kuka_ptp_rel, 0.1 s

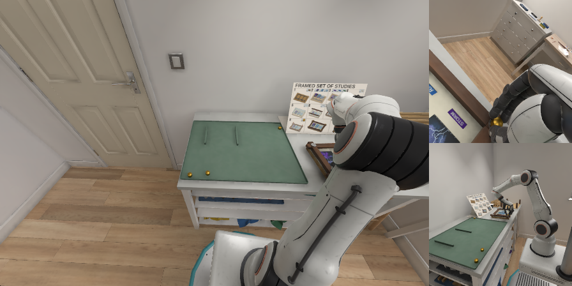R joints 26 22 90 -67 115 95, 454 -326 68, -2 -1 -100, -90 -44 2, 11, tips 20 49 176, 33 79 177, 9 84 177, -14 59 80, -31 59 73. Torso joints 340. Base. Camera 22 167 609, 70 10 -71, 15 -99 0

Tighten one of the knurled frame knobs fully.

PTP_REL {A1 1.50, A2 2.87, A3 -4.08, A4 -0.14, A5 6.89, A6 3.61}
GRIP(0.0)
SET_ring({ring_x -0.8, ring_y 1.3, ring_z 0.0})
